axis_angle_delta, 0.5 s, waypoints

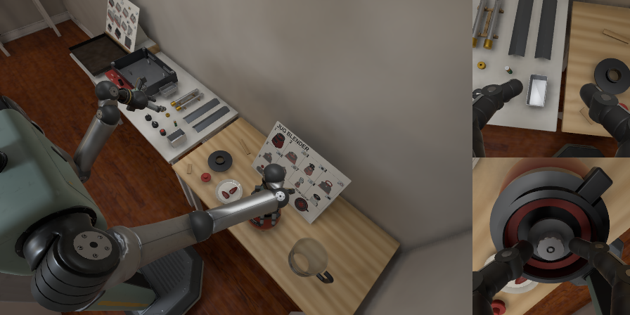R 599 -283 171, 0 0 -100, -72 -70 0, 32, tips 0 -26 144, 23 102 129, 0 24 146, -23 101 131. L 508 309 375, 67 4 -74, 4 -100 -1, 53, tips 0 37 145, 23 -100 131, 0 -34 146, -23 -98 133. Base. Camera 235 -478 1131, 37 39 -84, 72 -69 0

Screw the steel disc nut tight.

right position: 0.0 0.0 -0.1; rotation: 0.00 0.01 -1.00 21.0; gripper: 1.7; thumb: 0.0 0.6 0.0; index: 0.0 0.0 0.0; middle: 0.0 -0.9 0.0; ring: 0.0 0.2 -0.2
left position: 0.0 0.0 0.0; gripper: 5.4; thumb: 0.0 0.0 0.0; index: 0.0 -0.3 -0.3; middle: 0.0 0.0 0.0; ring: 0.0 -0.5 -0.5
base: 0.0 0.0 0.0
